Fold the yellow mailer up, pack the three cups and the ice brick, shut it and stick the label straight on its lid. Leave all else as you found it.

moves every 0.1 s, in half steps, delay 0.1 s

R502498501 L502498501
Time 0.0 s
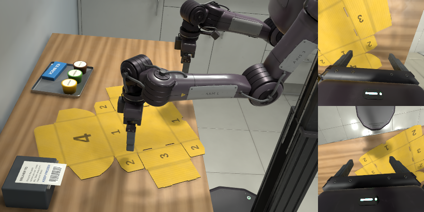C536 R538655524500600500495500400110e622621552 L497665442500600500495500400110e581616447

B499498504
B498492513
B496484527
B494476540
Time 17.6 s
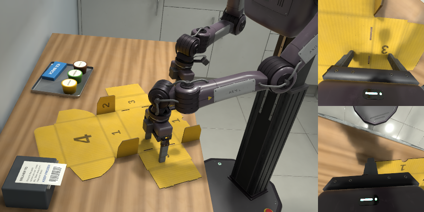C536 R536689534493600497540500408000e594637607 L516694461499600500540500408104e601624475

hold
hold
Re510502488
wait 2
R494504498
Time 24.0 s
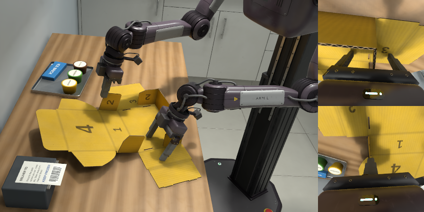C536 R471674505479597490542500409000e551630569 L516693461459590483539500408104e627633466

R555502522499500504500
R555512522
R549522520501500498500
R541530518 L511530502500498500460
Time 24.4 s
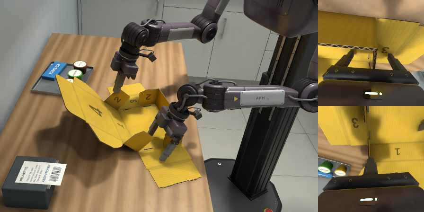C536 R481673509475596488542500409000e560635576 L516693461459590483539500408104e627633466

R536534514 L511530502500498500460
R532536514 L511530502499498502460
R526536512
R522532510 L511530502500498500460
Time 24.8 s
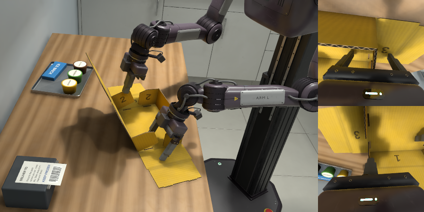C536 R489675512475596489542500409000e565637580 L516693461459589482540500408088e627633466

R521528512 L508526506500498500460
R518524509 L508522506500500500460
R508518506 L507518504499500502460
L507516504499500502460
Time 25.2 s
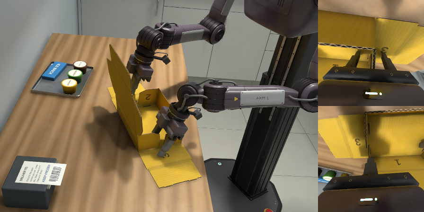C536 R492677513476596489542500409000e568638583 L516693461460590482541500409052e627633466

L507516504499500502460
L507516504499500502463
hold
hold
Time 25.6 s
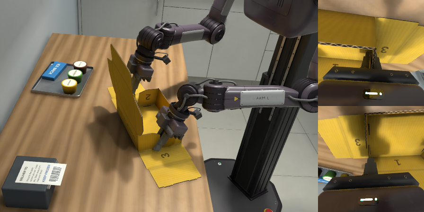C536 R492677513475596489542500409000e568638583 L516693462459590483540500408003e627633467

hold
hold
L509518497499498502523
L511520498
L511522498
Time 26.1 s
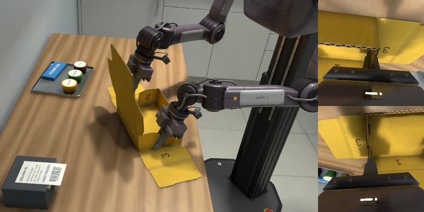C536 R492677513476596489542500409000e568638583 L516693462459590483540501408002e627633466

L510524499
R502514501 L511526498
R504514501
R508512503
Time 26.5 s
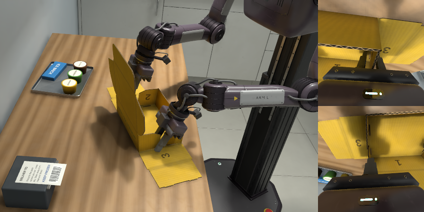C536 R493677514476596489542500409000e568638583 L516693462459589483540501409025e627633467

R509512504 L512526496498500499500
R509510504 L512524496498500499475
R508508503 L512522496
L512520496
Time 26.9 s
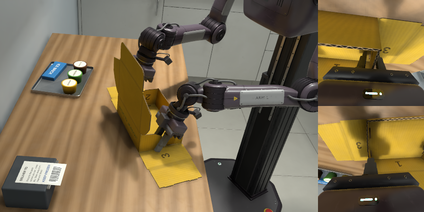C536 R494678515476596489542500409000e569639585 L516693462459590483540501409025e627633467

L511518495
L507516504
hold
hold
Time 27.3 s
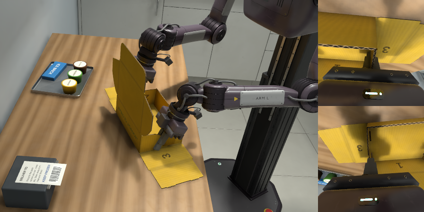C536 R495679515476597489542500409000e570639585 L516693461460590482541500409002e627633466

R501500498
hold
R498496503
R486478529
R471464555
R456480574
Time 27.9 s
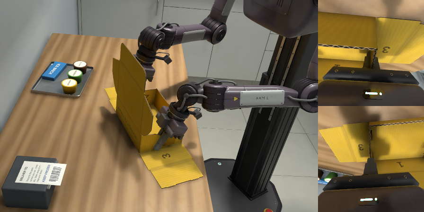C536 R493677517476597489542500409000e570639585 L516693461460590482541500409002e627633466

R445506583503500499500
R438518586
R438520586502500501500
R443528582
